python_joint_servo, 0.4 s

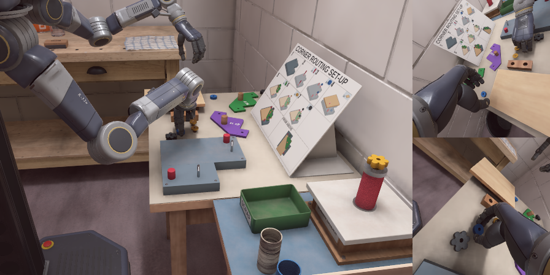R joints 11 42 -54 72 60 -73 -48, 478 49 15, 0 -1 -100, 7 100 -1, 24, tips 15 25 124, 24 64 125, 6 64 125, -10 40 66, -22 39 59. L joints 55 67 -56 73 81 -85 -43, 559 315 178, 0 0 -100, -65 76 0, 40, tips 15 -19 124, 21 -75 125, 4 -75 125, -12 -75 122, -28 -77 109. Torso joints 573. Base. Camera 314 -985 572, 21 85 -49, 97 -23 2
right.servo_j([0.190, 0.732, -0.938, 1.261, 1.042, -1.279, -0.837])
right.gripper.move(0.024)
right.move_thumb(0.015, 0.025, 0.124)
right.move_index(0.024, 0.064, 0.125)
right.move_middle(0.006, 0.064, 0.125)
right.move_ring(-0.010, 0.040, 0.066)
right.move_little(-0.022, 0.039, 0.059)
left.servo_j([0.963, 1.164, -0.975, 1.265, 1.416, -1.482, -0.742])
left.gripper.move(0.040)
left.move_thumb(0.015, -0.019, 0.124)
left.move_index(0.021, -0.075, 0.125)
left.move_middle(0.004, -0.075, 0.125)
left.move_ring(-0.012, -0.075, 0.122)
left.move_little(-0.028, -0.077, 0.109)
torso.move(0.573)
base.move(0.000, 0.000, 0.000)

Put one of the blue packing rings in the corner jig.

right.servo_j([0.193, 0.735, -0.935, 1.273, 1.036, -1.286, -0.817])
right.gripper.move(0.007)
right.move_thumb(0.016, 0.039, 0.121)
right.move_index(0.023, 0.060, 0.124)
right.move_middle(0.006, 0.059, 0.123)
right.move_ring(-0.010, 0.040, 0.061)
right.move_little(-0.021, 0.039, 0.056)
left.gripper.move(0.041)
left.move_thumb(0.014, -0.019, 0.124)
left.move_little(-0.027, -0.077, 0.109)
